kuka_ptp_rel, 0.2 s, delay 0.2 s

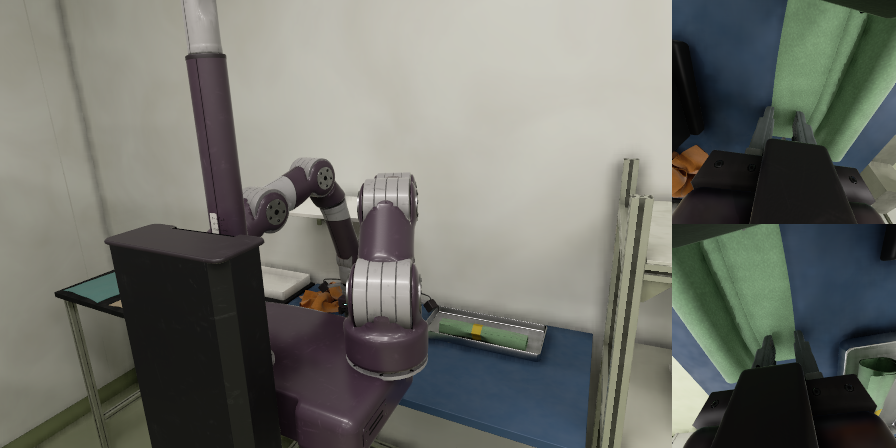R joints -20 46 37 67 0 30 -70, 477 -38 842, 0 0 -100, 100 -1 0, 29. L joints -12 62 0 98 1 19 -79, 476 104 840, 0 0 -100, -100 -1 0, 29. Torso joints 767. Base. Camera -503 -461 1480, 82 51 -27, 51 -86 -6

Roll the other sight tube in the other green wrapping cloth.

R: PTP_REL {A1 -0.03, A2 0.09, A3 -0.03, A4 -0.08, A5 0.00, A6 0.04, A7 0.03}
L: PTP_REL {A1 0.03, A2 -0.01, A3 -0.01, A4 0.00, A5 0.02, A6 0.03, A7 -0.05}
